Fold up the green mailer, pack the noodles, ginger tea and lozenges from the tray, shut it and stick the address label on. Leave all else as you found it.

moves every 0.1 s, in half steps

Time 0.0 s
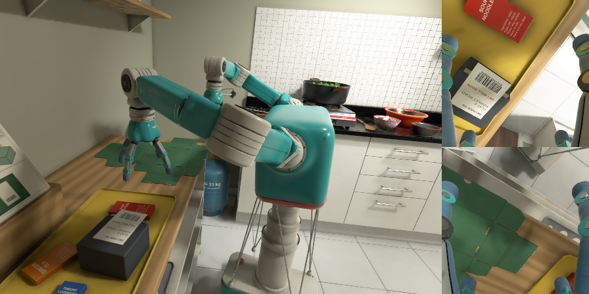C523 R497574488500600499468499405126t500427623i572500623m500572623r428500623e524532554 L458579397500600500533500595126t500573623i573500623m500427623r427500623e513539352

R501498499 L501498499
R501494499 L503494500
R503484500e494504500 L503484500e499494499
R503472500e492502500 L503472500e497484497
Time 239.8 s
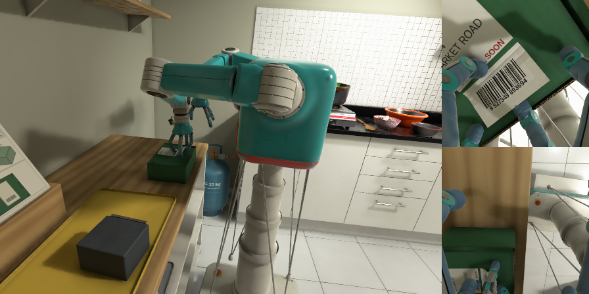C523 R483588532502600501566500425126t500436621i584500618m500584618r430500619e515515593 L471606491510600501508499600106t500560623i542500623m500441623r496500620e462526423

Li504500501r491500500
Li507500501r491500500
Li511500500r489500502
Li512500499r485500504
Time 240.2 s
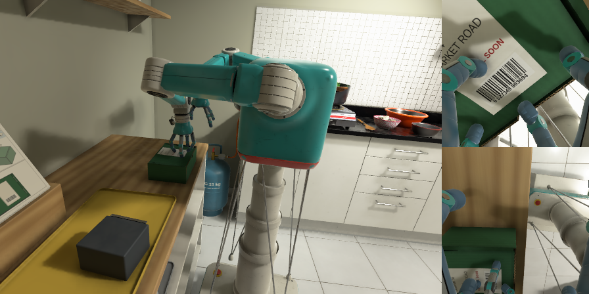C523 R483588532502600501566500425126t500436621i584500618m500584618r430500619e515515593 L472606491510600500508499600106t500560623i543500624m500441623r487500620e462526423

Li512500498r483500504
Li513500498r484500503
Li511500500r484500502
Li508500501r484500501
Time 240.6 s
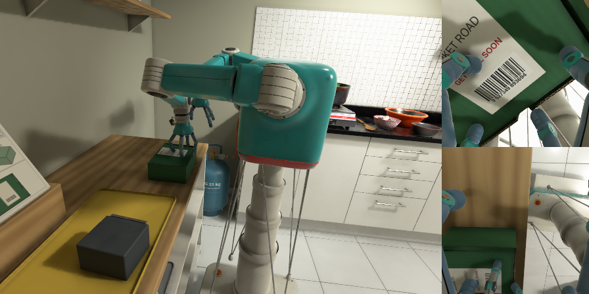C523 R483588532502600501566500425126t500436621i584500618m500584618r430500619e515515593 L472606491510599500508499600106t500560623i549500622m500441623r466500625e462526423

Li502500503r487500500
Lt500498500i498500502m500501500r498500499
L497492500497500500500t500484500i489500501m500509500r508500498
L493476498499500501500t500482500i488500500m500512500r507500498
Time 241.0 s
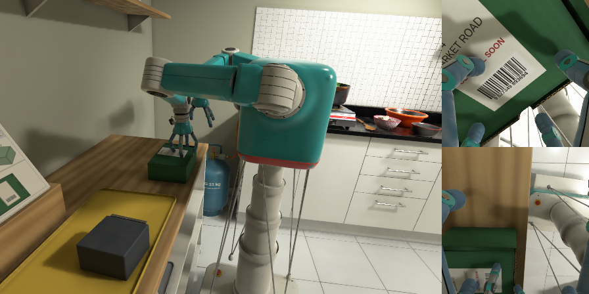C523 R483588532502600501566500425126t500436621i584500618m500584618r430500619e515515593 L472605491510600499508500600092t500551624i543500624m500445623r463500624e463526423

L480470502501500507500t500485500i488500500m500512500r506500499
L465480503501500513500t500492500i495500500m500512500
L455494504501500516500t500490500i495500500m500512500
L452500504501500516500t500495500i497500500m500512500
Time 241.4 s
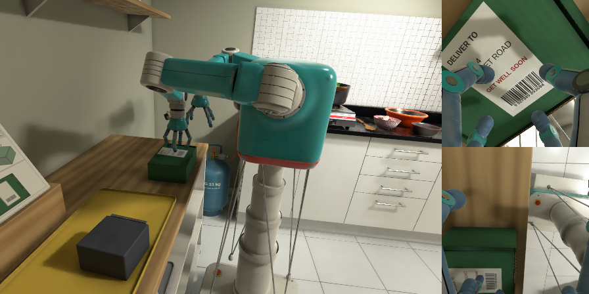C523 R483588532502600501566500425126t500436621i584500618m500584618r430500619e515515593 L463602491500600500508500600064t500537623i534500623m500460623r467500623e463522423

L465510503500500511500t500494500m500505500
L484524501500500506500m500505500
L497528500t500497499i496500499r503500499
L501522499t500499500i500500499m500504500r500500499
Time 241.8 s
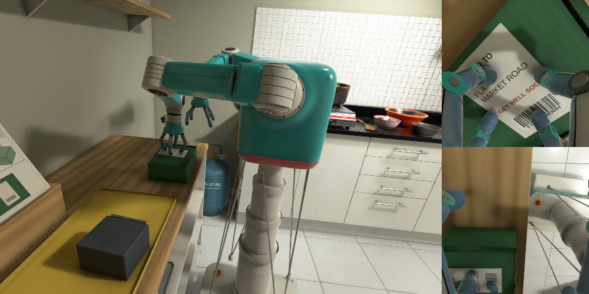C523 R483588532502600501566500425126t500436621i584500618m500584618r430500619e515515593 L459606492497600500508500600054t500533623i532500623m500465623r468500623e463525425

L501514499i501500500r499500500
hold
Lt500501500
Lm500503500
hold
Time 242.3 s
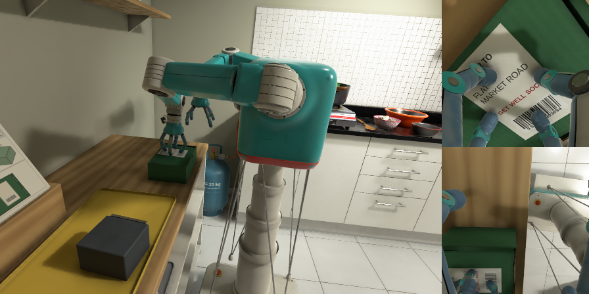C523 R483588532502600501566500425126t500436621i584500618m500584618r430500619e515515593 L459607492497600500508500600054t500532623i532500623m500465623r468500623e463525425

L501510499501500507500m500504500r498500501
L504510499501500516500t500501501
L501510499500500508500
L499510499500500492500
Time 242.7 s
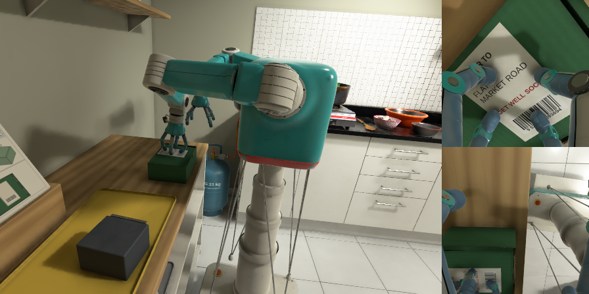C523 R484588532502600501566500425126t500436621i584500618m500584618r430500619e515515593 L460607492492600501508500600051t500533623i533500623m500469623r469500622e463524425

L496512498499500482500m500499500r497500503
L497510500498500477500r496500502
L500510500498500483500r497500502
L504512499499500490500r500500499
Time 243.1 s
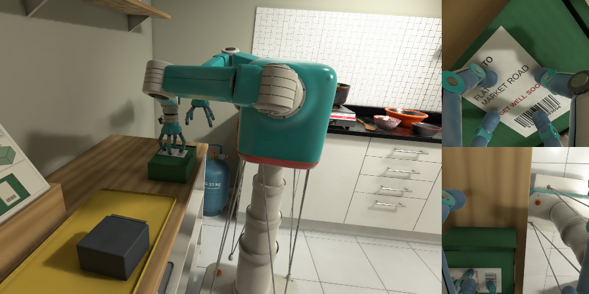C523 R483588532502600501566500425126t500436621i584500618m500584618r430500619e515515593 L458607492504600501508499600051t500533623i531500621m500468623r465500624e463528424

Lr501500499
Li503500503r502500499
Lt500501500i504500504m500498501r500500499
L506488497499500501500t500511500i514500504m500488501r491500500
L509454498500500508500t500520499i526500502m500477500r483500500
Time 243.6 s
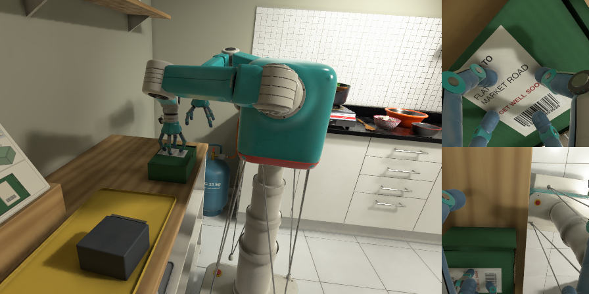C523 R483588532502600501566500425126t500436621i584500618m500584618r430500619e515515593 L459606492504600500508499600057t500536624i534500624m500465624r465500623e463527424

L505430479500496511500t500524499i531500498m500475499r476500500
L508430449500488508500t500519500i521500498m500480499r479500500
L507446422500482506500i510500499
L508460405500478500500t500504500i502500500m500495500
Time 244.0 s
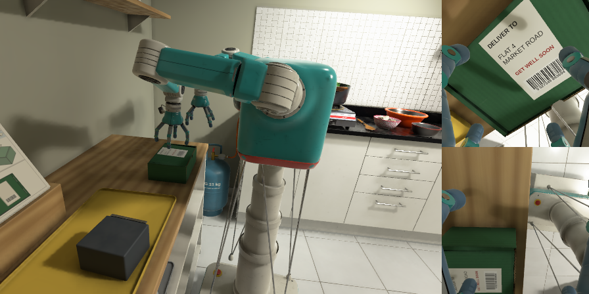C523 R483588532502600501566500425126t500436621i584500618m500584618r430500619e515515593 L460594484497600501502499600105t500559623i562500623m500441623r442500624e460514414

L508468400500476497500e489456409
L510470398500476497500i499500500
L510470401499476499500
L508470400499476499500
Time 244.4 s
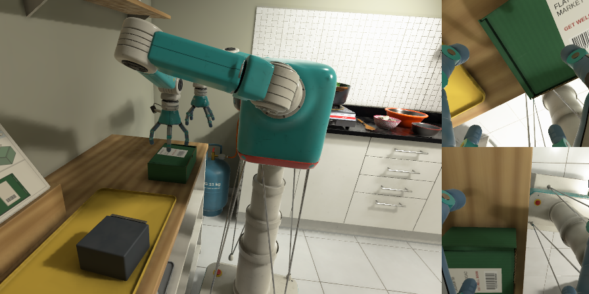C523 R483588532502600501566500425126t500436621i584500618m500584618r430500619e515515593 L461586460498600500482499598110t500561623i562500623m500438623r439500624e459505393

L510470401500478497500
L510470401500476497500
L508470400499476499500
L510470398499476499500e542472401
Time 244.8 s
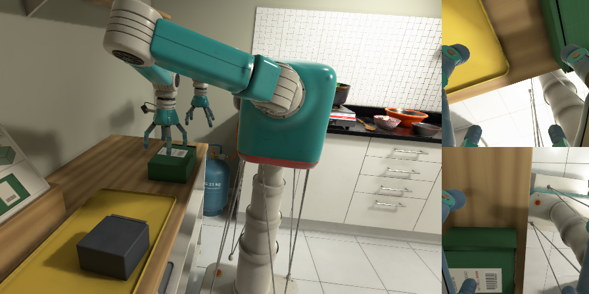C523 R483588532502600501566500425126t500436621i584500618m500584618r430500619e515515593 L463580438499600501464499593110t500561623i562500623m500438623r439500623e464500371

L509478427499482499500
L505490470
hold
hold
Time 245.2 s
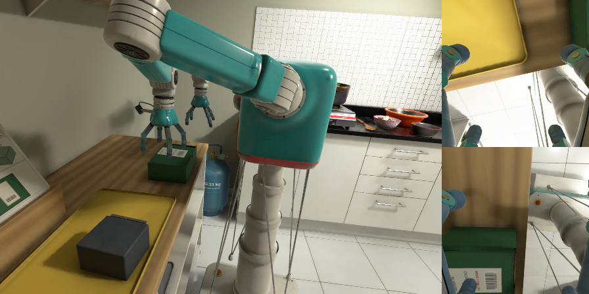C523 R483588532502600501566500425126t500436621i584500618m500584618r430500619e515515593 L464578428499600500457500590110t500561623i562500623m500438623r439500623e468497361

hold
L501496499
hold
hold
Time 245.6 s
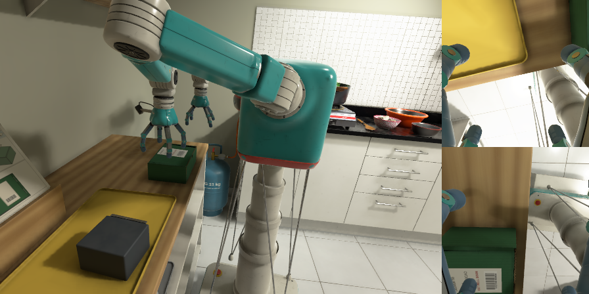C523 R483588532502600501566500425126t500436621i584500618m500584618r430500619e515515593 L464578428499600500457500590110t500561623i562500623m500438623r439500623e468497362

hold
hold
hold
hold
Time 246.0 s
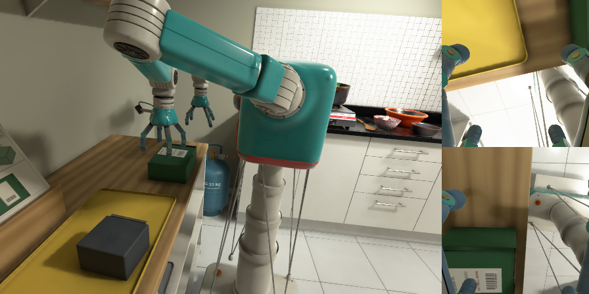C523 R483588532502600501566500425126t500436621i584500618m500584618r430500619e515515593 L464578428499600500457500590110t500561623i562500623m500438623r439500623e468497362

hold
